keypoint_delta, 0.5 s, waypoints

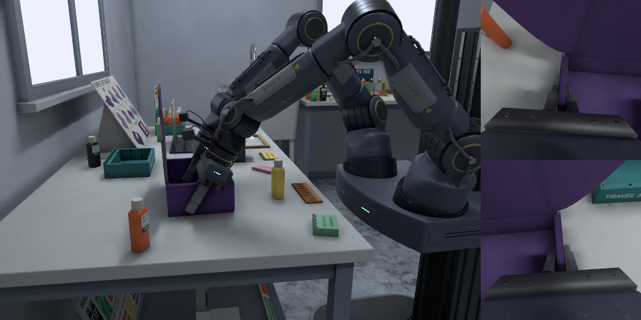R -152 332 1023, -50 86 -9, -18 0 98, 13. L -112 331 803, -50 86 -9, -19 0 98, 13. Base. Camera 353, 0 27 96, 100 0 0

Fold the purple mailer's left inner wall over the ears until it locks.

R502506500496499505498499496 L499521499497498500497498500 B500500500
